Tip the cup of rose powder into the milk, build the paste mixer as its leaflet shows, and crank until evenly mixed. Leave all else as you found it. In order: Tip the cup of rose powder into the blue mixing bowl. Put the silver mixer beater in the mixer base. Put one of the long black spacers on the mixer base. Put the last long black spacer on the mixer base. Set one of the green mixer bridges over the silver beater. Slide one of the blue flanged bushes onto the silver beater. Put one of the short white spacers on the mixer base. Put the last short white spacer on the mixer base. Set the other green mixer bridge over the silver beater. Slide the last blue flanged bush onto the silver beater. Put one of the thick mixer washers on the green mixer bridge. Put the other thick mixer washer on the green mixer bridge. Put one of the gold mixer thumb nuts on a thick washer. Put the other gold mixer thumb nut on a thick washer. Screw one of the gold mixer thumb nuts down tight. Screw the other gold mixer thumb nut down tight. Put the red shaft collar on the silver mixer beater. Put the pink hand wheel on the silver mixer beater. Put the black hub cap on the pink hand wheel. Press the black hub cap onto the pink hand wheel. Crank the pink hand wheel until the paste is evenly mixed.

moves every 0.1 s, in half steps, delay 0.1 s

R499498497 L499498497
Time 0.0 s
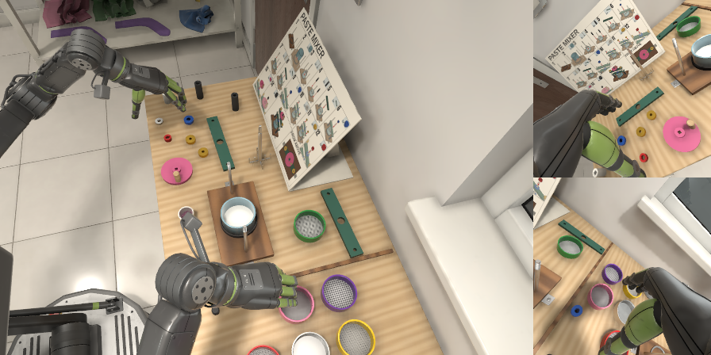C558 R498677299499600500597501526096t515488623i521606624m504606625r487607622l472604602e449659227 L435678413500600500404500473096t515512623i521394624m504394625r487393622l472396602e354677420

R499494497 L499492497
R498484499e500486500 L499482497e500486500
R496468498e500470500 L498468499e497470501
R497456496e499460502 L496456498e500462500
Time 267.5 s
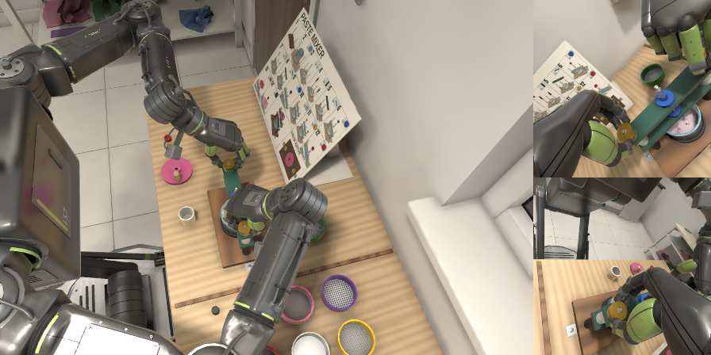C558 R491685336497600502419497559022t514528624i524565625m506565625r490540564l479539557e482645261 L480685378504600501400504506022t516471624i524435625m506435625r490460562l479461556e427643449

R497498497502588501500t503516495i499492497m500492497r500500497 L498498499500590500500r500500497l500500498
R499498498502584501500t503518495i498491498m499491497r500500497l500500498 L498498499498584499500e470488519
R499500498500582500500r500500497l500500498 L498496499498580499500r500499497l500500498
R496498499500578500500t503517495l500500498 L500496500498578499500
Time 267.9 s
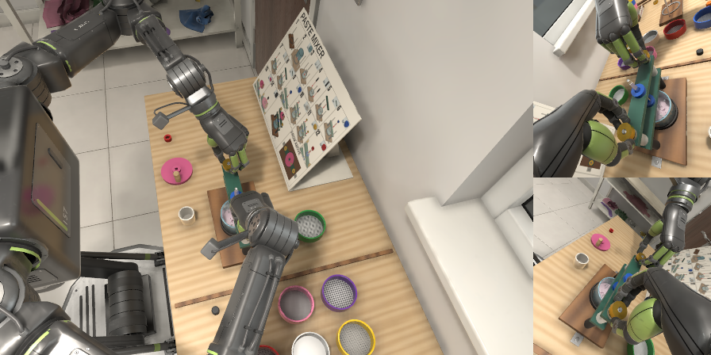C558 R491685336499600503480497598022t514529624i524565625m506565625r490540560l479540554e474643241 L481685378503600499431503572022t516471624i524434625m506435625r491460559l479460553e416640457

R498498499500578500500i499490497r500501497l500501498 L500498500498578499500
R498500499500578500500t503512497i499492498m500493498l500501498 L500498500500578500500m500510496r499499499l500499499e529504483
R496500499500578500500t502510497i499493498m501494498e495508495 L500498500500580500500
R496500499500584500500t502512497r499501499l500501499 L498498499500584500500
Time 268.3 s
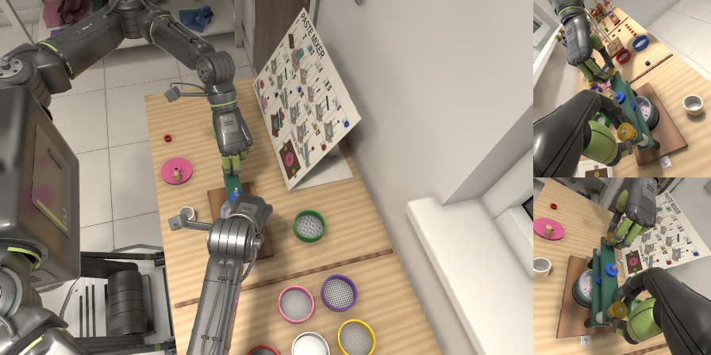C558 R491685336501600503538497593022t515528624i524565625m506566625r490541557l478541552e472642237 L481685378501600497483503599022t516471624i524434625m506435625r490458557l479459552e423641453

R498500499500588500500t502515496i498491497m500492497 L498498499501586498500t500482494r500499499l500499499
R496500501498594499500t503517495i498490497m499491496r500502499 L498498501501592498500
R496500501498600499500t502515495i498491497 L498498501500600500500t500483495i498509498m500509497e572498430
R498498501500594500500t501507498i500496499m500496499r500501500 L500498500500594500500t500492498i499504499m500504499
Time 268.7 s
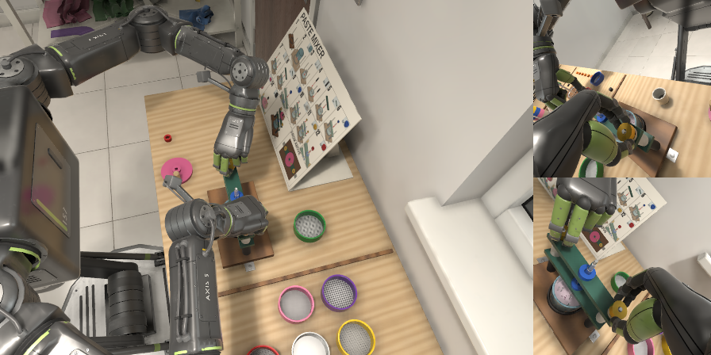C558 R491685336503600502589497546022t515529624i524565625m505565624r490543556l478542551e478645248 L481685378499600497551503586022t516471624i524434625m506435625r490458556l478458551e436643441

R498498499500578500500t500499500i500501500m501501500r500499500 L498498499501578498500t501500500i500499500m500499500r500501501l500501501
R496498499498530499500t500498500i500503500m501503500 L498498501502530499500t500503500i500498500m500498500
R496498499498472499500t500496500i500505500m500505500 L498498501502470501500t500504500i500496500m500496500
R498498499500430500500t500494500i500507500m500506500r500499502l500499501 L496498501502428501500t499506500i500494500m500493500r500501502l500500502e455504554
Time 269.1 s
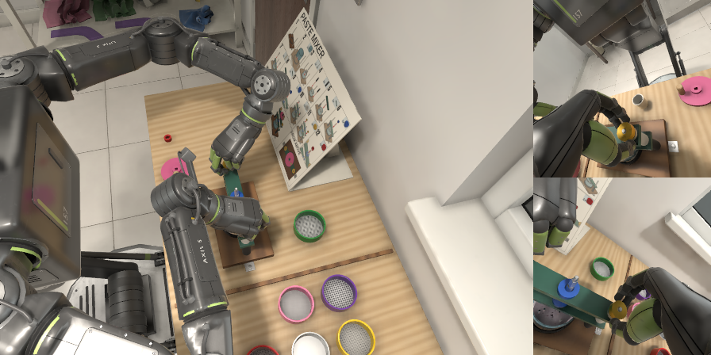C558 R491685336503600501597497525028t515526624i524568625m506569625r490542556l478542551e480646254 L481685378499600497568503573028t516474624i524431625m506432625r490459557l478459552e440643436

R498498499499406502500i500505500r500499506l501498505 L496498501500406500500i500494500m500494500r500500504
R499498498500402500500i500502500r500499505l500499504 L498498501500402500500i500498500m500497500r500501503l501501505e433496567
R501498498502408501500l500499503e468478440 L498498499498408499500r500501506l501500503
R500496500502414501500r500500502l500500502 L496496499499414498500l500500503
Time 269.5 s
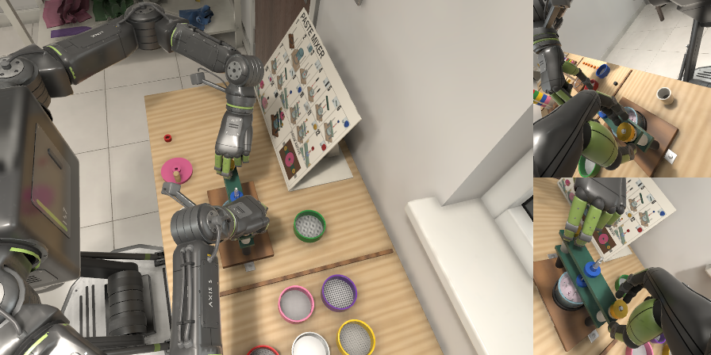C558 R491686336502600501564498577037t515521624i524573625m506573625r490540561l478540555e474645241 L481685378500600498513502599037t516479624i524426625m506427625r490460561l478460556e430643447

R502494501504418501500r500500502 L496496499499418498500r500499503l500500502
R502496501504418501500r500500502l501500502 L496498499500420500500r500500502
R502498501502420499500r500500502 L496498499500422500500
R500498500502422499500r500500502l500500502e518506532 L496498499498424499500r500500501l500500501
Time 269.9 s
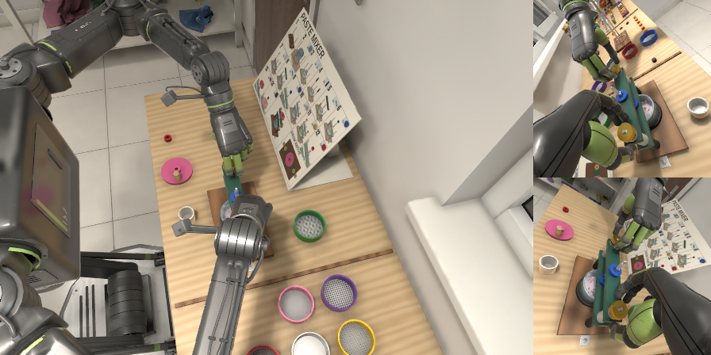C558 R491685336500600503500497600037t515521624i524573625m506573625r490540564l479539558e473643239 L481685378503600499447503585037t516479624i524427625m506427625r490460566l478460558e417639456

R498498499500424500500r500500502 L497498497498424499500e493512502
R498498501500420500500 L497498497500420500500l500501501e511544490
R498498501500412500500 L498500499500412500500l501501501
R500496500501404498500 L502498501500404500500
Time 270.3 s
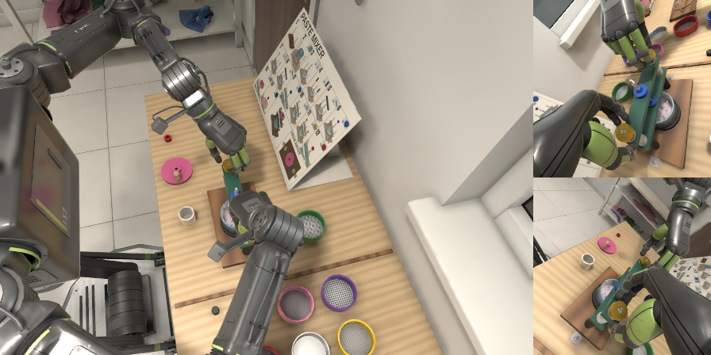C558 R491685336498600503449496586037t515521624i524573625m506573625r490540566l478540559e477644246 L480685378504600500411504546037t516479624i524427625m506427625r490460566l478461559e417642456

R500498500501398498500l501499501e533494594 L501496498500398500500
R498498501500404500500t500510500i500489500m500489500 L499498498500402500500t499489500i500511500m500511500
R498498501500418500500 L498498499501416498500t500496500i499502500m500503500
Rt500501500i500499500m500499500 L498498499502458501500t500498500i500503500m500504500e535496468
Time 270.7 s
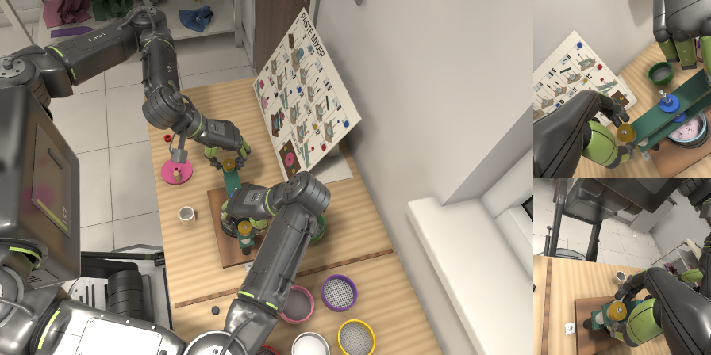C558 R491685336495600502403495524024t515526624i524565626m506566625r490540566l479539560e484644269 L480685378505600500405505469026t515473624i524433626m506433626r490460566l479461560e433646444

R499498498499518498500t500505499i499500499m500501499r500500499l500500499 L498498499502518501500t501498499i500503499m500502499
R497500497499566498500t501513497i499496498m500497498r500500497l500500497 L498498501502564501500t501489498i499508499m500507498r500500498l500500498
R497500497498592499500t502521494i498490497m500491497l501500497e478506413 L498500501502590501500t501481495i499510498m500510497r500500497
R496498499500598500500r500500497 L498498501502598501500t501480494i498510497m500510496l501500497
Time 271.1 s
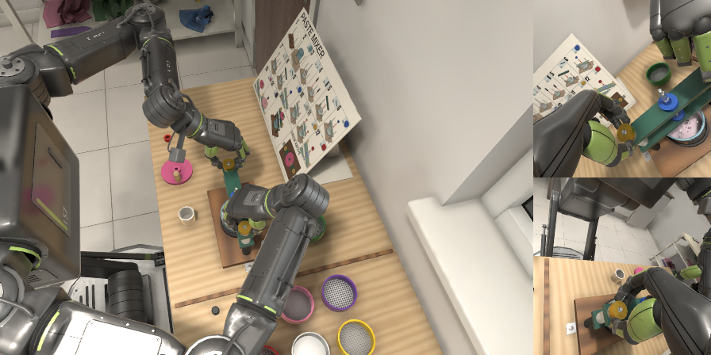C558 R491685336497600502419496558022t514528624i524565625m506566624r490540563l479539557e482645258 L481685378504600501400504505022t516472624i524435625m506435625r490460564l479461558e425644451

R496498499502592501500i499490498m500491497r500500497l501501497e468494417 L498498501500594500500t500480494i499510497r500500497e444484539
R496498499502588501500 L498498501500588500500i498511497m499510496r500500497l501500498
R498498499500584500500t504519494r500500497l500500498 L499498502498584499500r500500497l500500498
R498498499500582500500m499491497r499500497l500500498 L500498500498582499500r500500497l500500498
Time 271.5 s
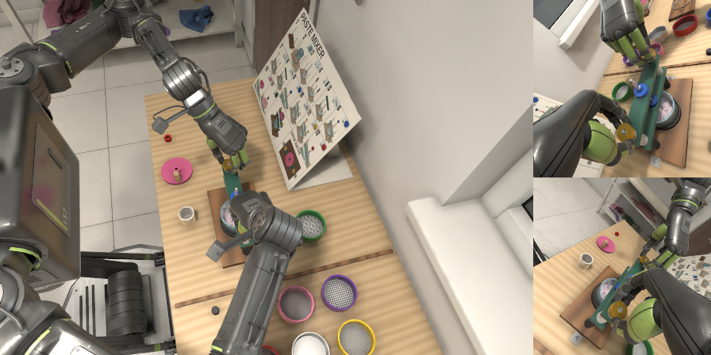C558 R491685336499600503473497596022t514529624i524565625m507566624r491540560l479540555e475643242 L480685378504600499426503567022t516471624i524435625m505435625r491460561l479461555e416642457

R496498499500580500500 L499496502498582499500
R496498499501580498500 L501498502500580500500r500499497l500499498e530506481
R496498501500578500500r500501498l500501498e493498488 L502498501500578500500
R496498501500582500500e502534509 L500498500500582500500
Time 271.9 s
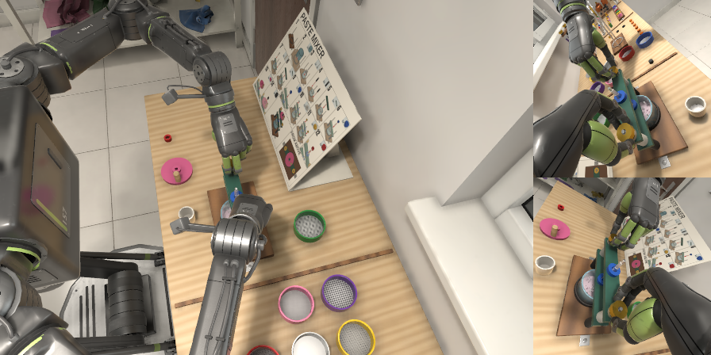C558 R491685336501600503525497597022t514529623i524565625m506566625r490540558l479540553e472640237 L481685378502600498470503595021t516471624i523435625m505435625r491460558l479460553e419643455

R498498501500588500500e511554528 L500498500500588500500r499499499l500499499
R498498501500594500500 L502498501499594502500
R498498501500602500500i498490497r500502499l500501499 L500498500499600502500
R498498501498598499500t502510497i499494498m500495498r500501500l500501500e542504590 L500498500500596500500t499489497i499506498m501505498e568494431
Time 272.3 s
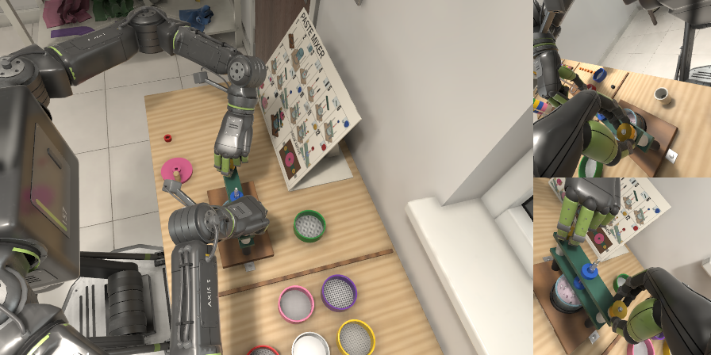C558 R491685336502600502581497559022t515529624i524565625m506566625r490541557l479541551e474648242 L481685378500600497537503593021t516471624i523435625m505435625r490459557l478459552e431645446

R498498501498584499500t500501500i500499500m500499500r500499500l500500501 L500498500500584500500t500499500i500501500m500501500
R496496501498560499500t500498500i500502500m500502500l500499501e525490569 L500498500502560501500t500502500i500498500m500498500
R496498501498530499500t500497500i500504500m500504500 L498498499502528501500t500504500i500496500m499497500
Rt501494500i500507500m500506500r500500502l500499501 Lt499507500i500494500m500494500r500500502l500501501
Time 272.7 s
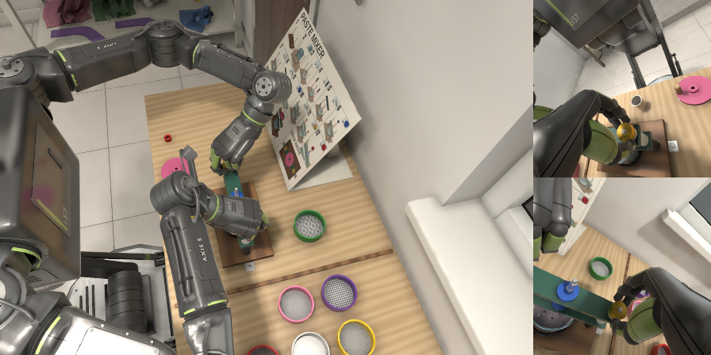C558 R491685336503600501600497508027t514526624i524567625m506568625r490540557l478540552e482648260 L481685378498600497580503560027t517474624i524431626m505432625r490459557l478459552e443644432

Rt501494500i499507500r500499502l500500502 Lt499506500i500494500m501493500l500501504
Ri499504500r500500505l501499505 Li500497500m501496500r500501506l500501503
Rr500500504 L498498499501502498500r500501504
R498498499500496500500r500500503l500500502 L498498499501498498500l501502503
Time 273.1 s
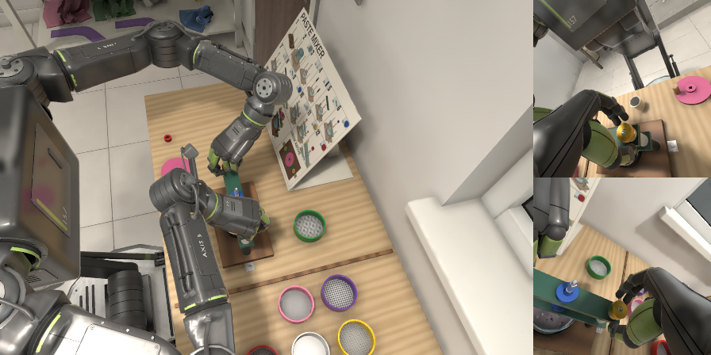C558 R491685336503600501600497508038t515521624i524574625m506573625r490540561l478539555e482648260 L481685378498600498580503560038t516479624i524426626m506427625r490459561l478460555e443644432

R499498498500474500500r500500502l500500502 L498498499500474500500r500500502
R499498498498446499500r500500502 L498498501500444500500r500500502
R499498498500420500500r500500502 L496498501500420500500r500500502l500500502e451502559
R499498498499404502500r500500502l501500502 L496496501500406500500r500500502
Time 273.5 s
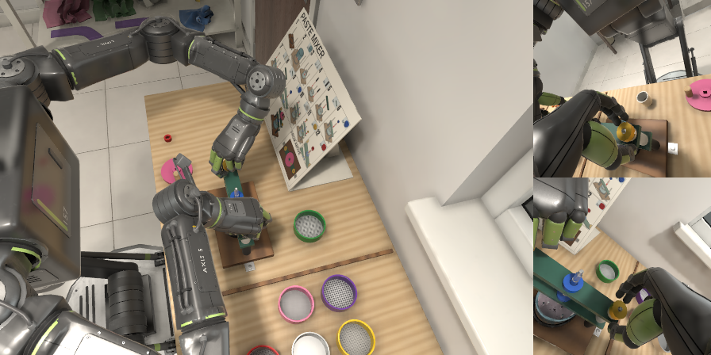C558 R491686336503600501593497536038t515520624i524574625m506573625r490540564l478539558e480647254 L481685378499600498560502580038t516480624i524427626m506427625r490460564l479462558e440645437

R499498498500404500500r500500502e463478422 L496496501500404500500l500499501
R501498498502412501500 L498498499498410499500
R501498498502416501500 L498498499498416499500
R502496501504418501500 L498498499500420500500e451480537
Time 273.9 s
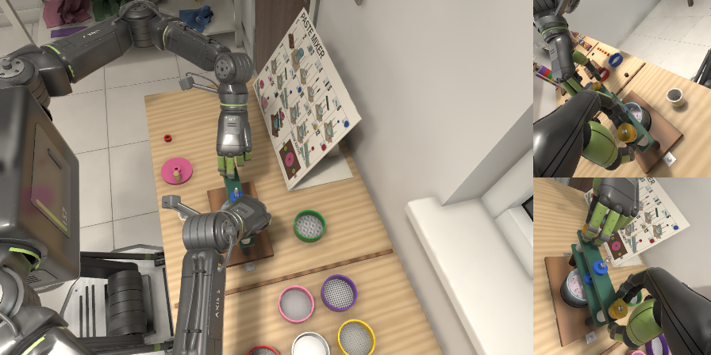C558 R491686335501600502548498588038t515520624i524574625m506573625r490540566l479539560e473643238 L481685378501600497494503600038t516480624i524427626m506427625r490460566l478461559e426644450

R502496501502420501500 L498498499500420500500
R500498500502420501500 L496498499498420499500
R498500501502420501500e520504532 L494498498498422499500e480496511
R498498499501420498500 L496498499500422500500e499522498
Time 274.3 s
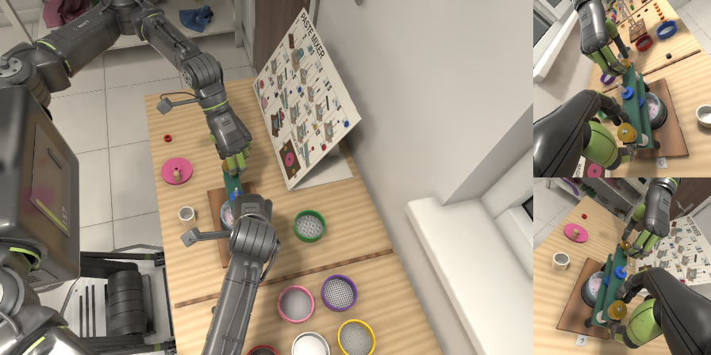C558 R491686336498600504482496598038t515520624i524574625m506573625r490540566l479539560e474644241 L480685378504600498433504574038t516480624i524427626m506427625r490460566l478461559e416640457

R498496499501418498500 L498498499500418500500
R498498501500416500500 L501498498500416500500
R498500501500410500500 L501498498500410500500
R498500499500402500500i500499500m500499500 L499498498500400500500i500502500m500501500
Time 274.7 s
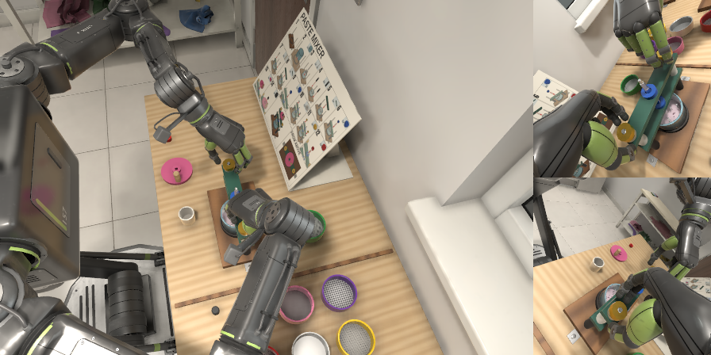C558 R491685336497600503433496574038t515520624i524574625m506573625r490540566l479539560e479645251 L480685378504600500404504527038t516480624i524427626m506427625r490460566l478461559e419643455

R498498499500406500500t500511500i500488500m500489500e526490590 L499498498501404498500t499489500i500512500m500512500
R499496502501420498500 L499498498502418499500t500495499i500503499m500502499
R498496499499464498500i500494500m500495500 L498498499502464501500t500497500i500505499m500504500
R498498499499524498500t500499500 L498498499502524501500t500499500i500504500m500502500e482490520
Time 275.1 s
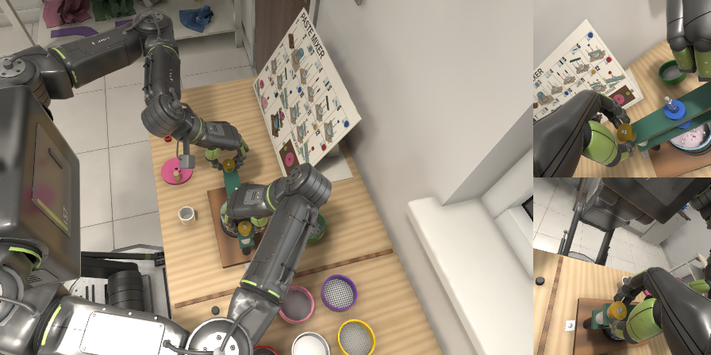C558 R491685336495600502402495520024t516526624i524565626m506565626r490540566l479539560e484644269 L480685378505600501406505465027t515474624i524433625m506432625r490460566l478461559e434646443

R499500498499570498500t500508498i499495498m500496498r500500499l500500499 L498498501501568502500t501490498i499508499m500507499r500500498l501500499
R497500497500594500500t501516495i499491497m500491496r500500497l500500497 L498498501501592502500t501482495i499510497m500509496r500500497l501500497
R499498498502598501500t503520494i498489497m500490496e470500409 L498498501500598500500t501480494i498511496m500509496r500500497e427488555
R499498498502592501500r500500497l501500497 L498498501498594499500i498512496m500510496r500500497l501500497e442476540
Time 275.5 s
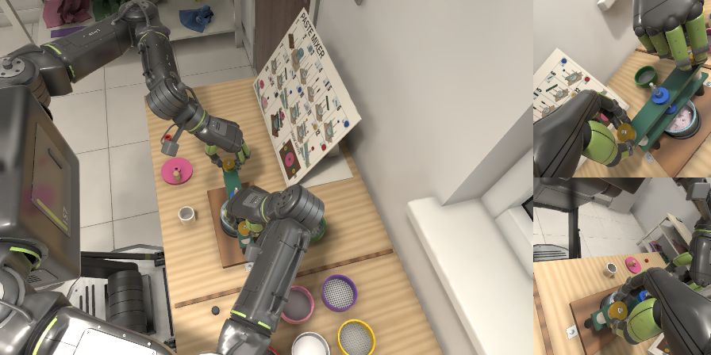C558 R491686336497600502426496567022t514528624i524564625m506565625r490540564l479539558e481646258 L481685378504600501401504517022t516472624i524435625m506435625r490460563l479461557e425644451

R499498498500586500500t504519494i498489497m500489496r500500497 L498498501498588499500m500509497r500500497
R499498498500582500500r500500497l501501498 L498496501498582499500r500500497l501499498
R498498499500580500500r500500497l500500498 L500496500498580499500r500500497l500500498
R496498499500580500500 L500496500498580499500
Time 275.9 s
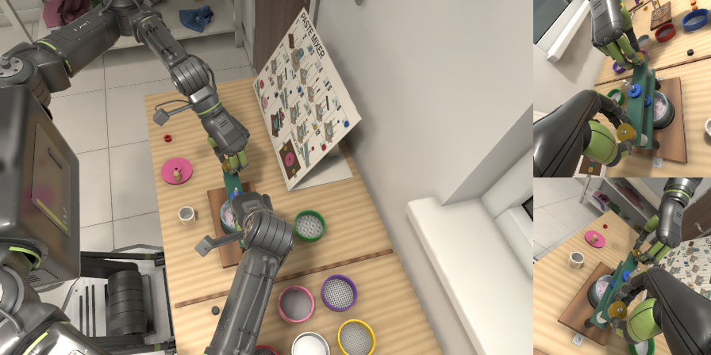C558 R491686336499600503488497599021t515528624i524565626m506565625r491540560l479540555e474643240 L481685378503600499437503578022t515472624i524435625m506435625r490460560l479460554e417641457

R497498497501580498500r500501497l500500498 L499496502498578499500r500499498l500499498e527506482
R496498499501578498500e491498485 L499498502500578500500
R496500499500580500500e501522504 L500498500500580500500
R496498499500586500500i498488496r499501499l500501499 L500496500500584500500m500510496r500499498l500499499
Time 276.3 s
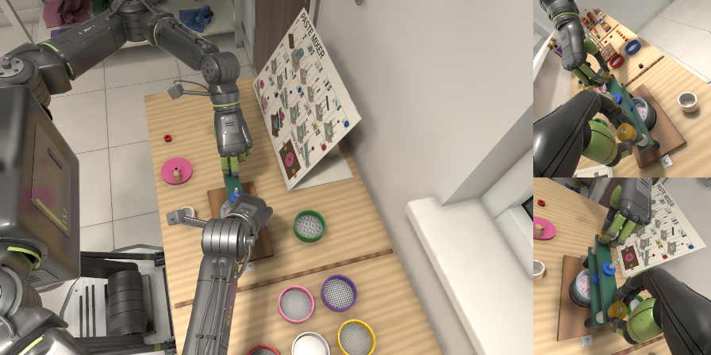C558 R491686336501600503539497592021t515529624i524565626m507565625r491541557l479540553e472641237 L481685378502600497485503599022t516472624i524435625m506435625r490459558l479460552e421642454

R496498501498592499500 L499498502500590500500e566504445
R496498501498598499500 L499498502500598500500
R496498501501598498500t502511497i498493498m499493498 L500498500501598498500t500489497i499508498m500506498
R496498501499586498500t500502500i500499500m500499500 L500498500501584498500t500498500i500501500m500501500r500500501e557492434
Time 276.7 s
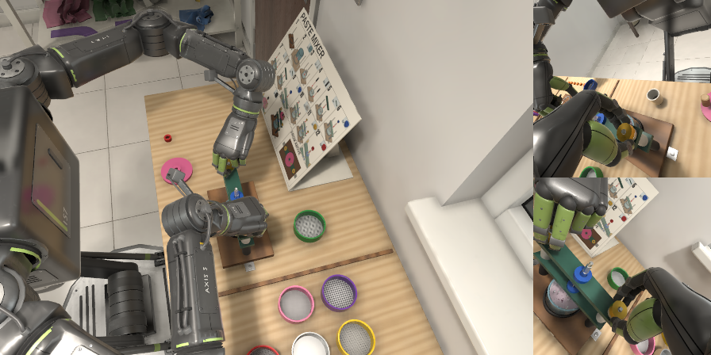C558 R491686336502600502593497536022t515528624i524565625m506565625r490541557l478541552e479646251 L481685378499600497560503580022t516472624i524435625m506435625r490458556l479459551e438644438

R496496501498552499500t500499500i500502500m500502500 L499498502500552500500t500502500i500498500m500498500
R496498499498494499500t500497500i500504500m501504500 L498498501500494500500t500504500i500496500m500496500
R496498499498444499500t501493500i500508500m500507500r500499502l500499501 L496498501502442499500t499506500i499494500m500494500r500501501l500501501
R498498499500414500500t501493500i499507500m500506500l500500503 L496498501502412499500t499505500i499494500m500494500r500501504e446504562
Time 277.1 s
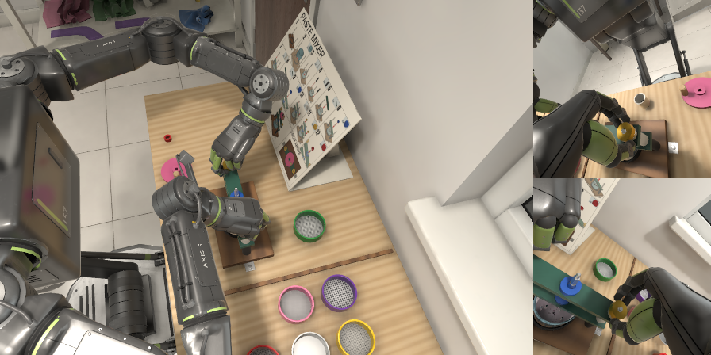C558 R491686336503600501594497534031t515524624i524570626m507570626r490541557l478541552e479646252 L481685378499600498561503579031t516476624i524430626m506430625r491459557l478459552e439644438

R498498499500404500500t500496501i499504500r500499506l500499503 L496498501500404500500l500502505
R499498498500406500500r500500504e466478435 L498498499498408499500i500499500m500499500e439494558
R501498498502412501500r500500503l501498503 L498498499498412499500r499499504
R502496499504416501500t500501500i500499500r500500502l501499503 L496498499498416499500l501500502
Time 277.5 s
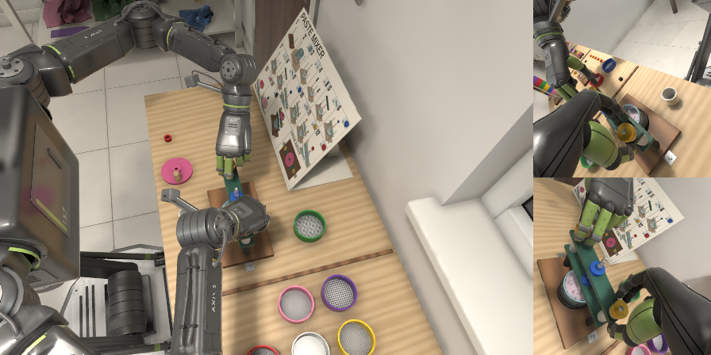C558 R491686336501600502550498587039t515520625i524574626m506574626r490540562l478539556e472642238 L481685378501600498495502600037t515479624i523427626m506427625r490459562l478461556e425643451

R502496499502418499500r500500502 L496498499498420499500r500500503
R502496501502420499500r500500502l500500502 L498496499500420500500r500500502l500500502
R500498500502420501500r500500502e516504525 L496498499500420500500l500500502
R498500499500420500500 L494498498500422500500r500501501e488498507
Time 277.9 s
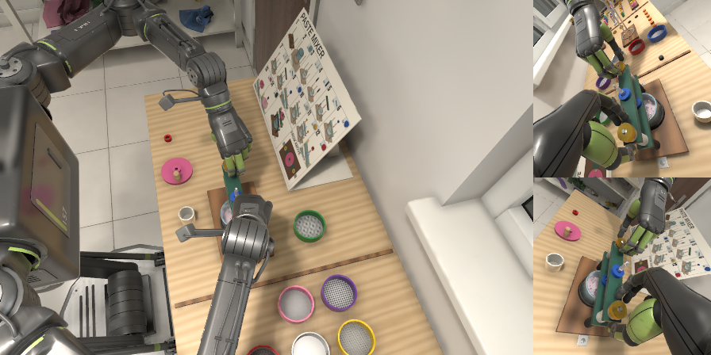C558 R491685336499600504498496600038t515521625i524573626m506574626r490540565l479538558e472643238 L481685378503600498445503583037t515479624i523427626m506427625r490459565l479461558e418640456

R498498501501418498500 L497498497500420500500e503534497
R498498501500414500500 L498498499500414500500e521544483
R499498502500408500500 L500498500500406500500
R499498502500400500500 L501498498500400500500
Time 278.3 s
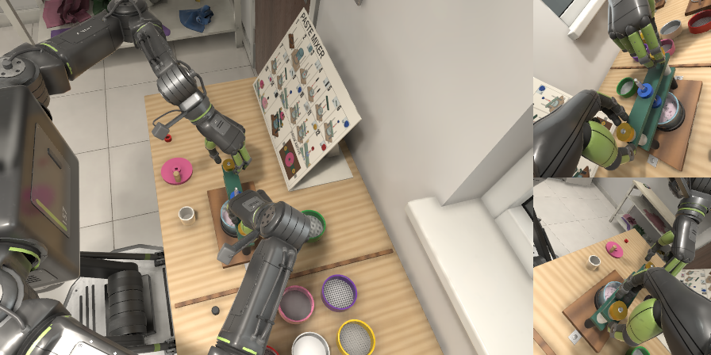C558 R491686336497600503439496579037t515521625i524573626m506574626r490540566l478538559e478644249 L480685378504600500406504535037t515479624i523427626m506427625r490460566l479461559e418645455

R498498499500400500500t500506500i500494500m500491500e529494595 L501498498501400498500t500493501i500509500m500509500
R498498499501414498500m500488500 L501498498501412498500t500498500i500503499m500502499
R498498499501434498500t500506500i500494500m500494500 L499498498502432501500i500503500m500502500e557498449
R498498499498466499500t500506500i500494500m500498500 L496498499502464501500t500495500i500505500m500505500
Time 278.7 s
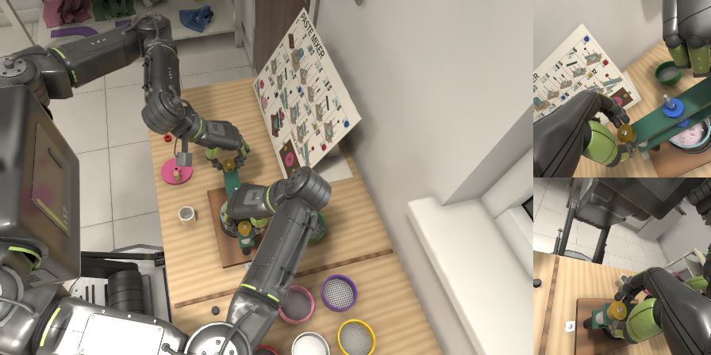C558 R491686336496600502403495522026t515525625i524567626m506565626r490540566l478538559e484644267 L481685378505600500406505467029t515476624i524432625m506431625r490460566l479461559e432648444

R498498499498490499500t500506498i500497499m500496498 Lt500496500i500504500m500504500
Rt500513496i499494498m500492497r500500498l501501498 Lt500496500i500506500m500505500
Rt501515495i499493497m499491496r500500497l501501497 Lt500495499i500504499m500502499
Rr500500497 Lt501487496i499508497m500506497r500499498l500499498
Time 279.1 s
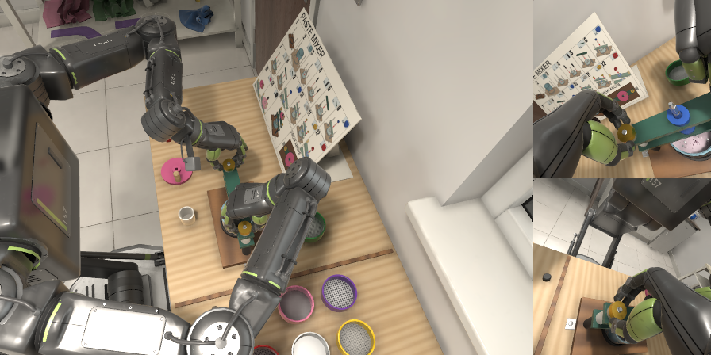C558 R491686336495600501401495513023t516527624i524565625m506565625r490540565l479539558e485644272 L481685378505600502409505458025t515474625i524434626m506434626r490460566l479461559e436647440

Rt500515496i499493498m500491497r500500497l501500498 Lt502479493i498511496m499509496r500500497l501500497
R497496497501520498500r500500497l501500498 L498500499499520502500m499509496r500500497l501499497
R497496497501550498500r500500497l500500498 L498498501500550500500t502480494i498511497m500510497r500500497l501499498e460488541
R499498498500576500500t502516496r500500497l500500498e486504430 L498498501500576500500m500509497r500500497l500500498
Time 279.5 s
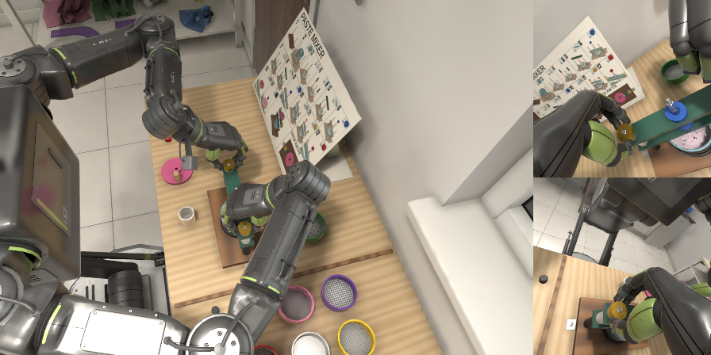C558 R491686336497600501405496530022t514527624i524564625m507565626r490540560l479539554e484644267 L480685378504600501403505475022t516472624i524435625m506436625r490460562l479460556e432646445

R499498498500596500500t503518495i499492498m499490496r500501497l500500498 L498498501500594500500i498512497r500500497l500500498
R499498498500598500500t504520494i499491498m499489496l500501498 L498498499500596500500r500500497l500500498
R499498498502592501500t504521493m499488495e468494419 L498498499500590500500e449482536
R499498498502586501500i498491497r500501499l500501499 L498498501500586500500t500481494r500499498l500499498
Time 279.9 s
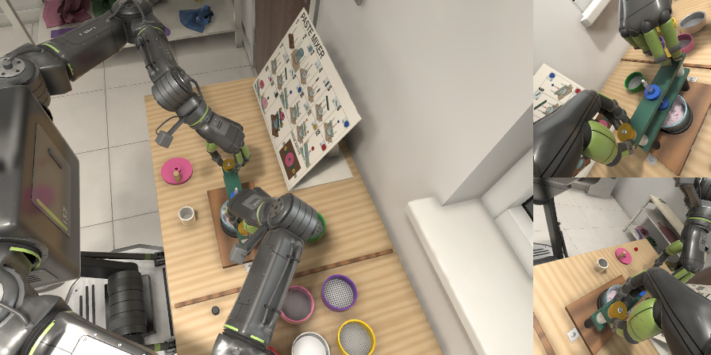C558 R491686336498600503447496585021t514528624i524564625m506564625r490541558l479540552e478644248 L481685378504600500410503543022t516472624i524435626m505436625r490460559l479460553e419643455

R497498497500582500500l500501499 L498498501498582499500
R497498497500580500500i498490497r499501499 L500498500498580499500
R497498497500580500500 L499498502498578499500r499499498l500499499
R497498497500580500500 L499498502500578500500e527502484
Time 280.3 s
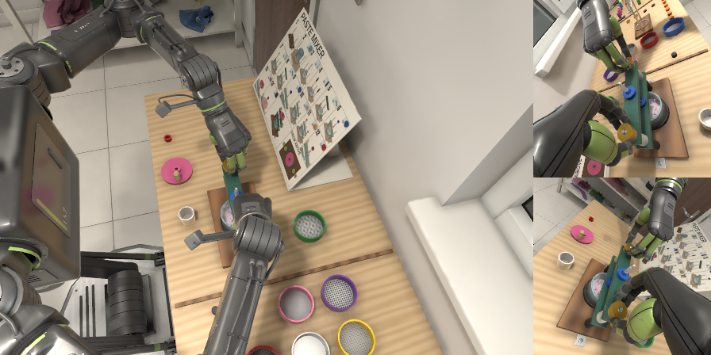C558 R491686336500600503505497600021t515529624i524565625m505565625r490542557l478541551e472641238 L481685378503600498451503587022t516472624i524435626m505436625r490459557l478459552e418643456

R496498499500578500500t503520494r500502499l500501500e493500488 L500498500500578500500
R496498501498582499500e504534509 L500498500500582500500t499481494r500498499
R496498501499588498500e513554528 L499500502500588500500
R496498501501596498500 L499500502500594500500
